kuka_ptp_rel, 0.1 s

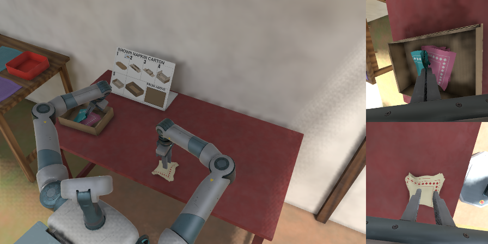R joints 101 5 -95 89 -80 87 -17, 572 83 867, 0 -1 -100, -99 -17 0, 30. L joints 108 59 -115 75 71 -97 26, 617 685 872, -11 53 -84, 19 -82 -54, 2. Torso joints 547. Base. Camera -229 -520 2158, 60 38 -70, 56 -83 2

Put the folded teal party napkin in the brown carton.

L: PTP_REL {A1 -0.58, A2 -0.64, A3 -0.50, A4 0.80, A5 -0.83, A6 -0.29, A7 1.56}
L: GRIP(0.0)
